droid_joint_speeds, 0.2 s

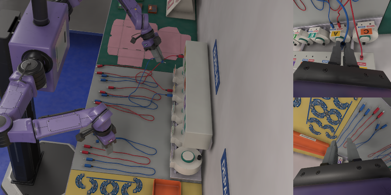R joints 96 101 89 123 -53 -102 14, 389 -415 1034, 13 11 -98, -64 76 0, 27. L joints 116 58 54 114 -91 -51 54, 566 204 1011, 52 -23 -82, 39 92 -1, 12. Torso joints 800. Base. Camera 500 -1442 2329, 1 72 -70, 99 7 9

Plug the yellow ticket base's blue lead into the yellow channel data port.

[0.00, 0.01, 0.01, 0.02, 0.00, -0.01, 0.02, 0.72, -0.07, -0.57, 0.00, -0.53, -0.05, -0.35, 1.17, 1.00, -0.001, 0.000, 0.000, 0.00]
